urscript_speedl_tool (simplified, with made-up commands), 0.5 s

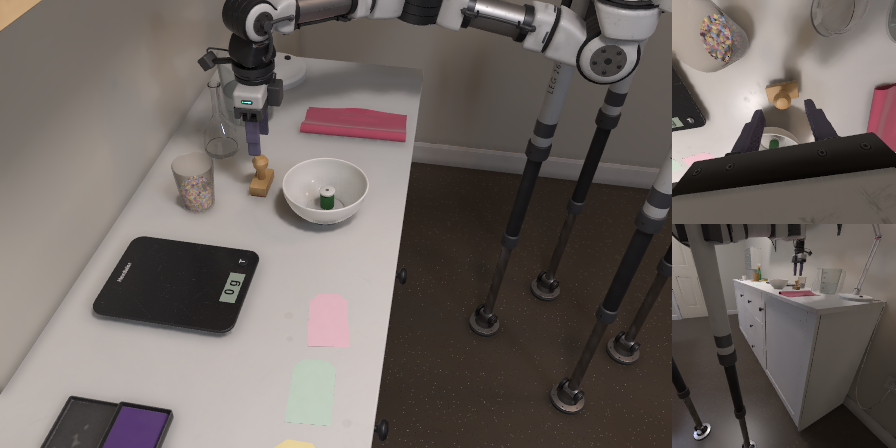R -127 616 909, -1 100 1, 12 -1 99, 56. Camera 1575, 1 67 74, 100 -2 0

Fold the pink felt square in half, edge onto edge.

speedl(in_tool([-0.006, -0.005, 0.099, 0.00, 0.00, 0.00]), a=5)
rq_move(126)
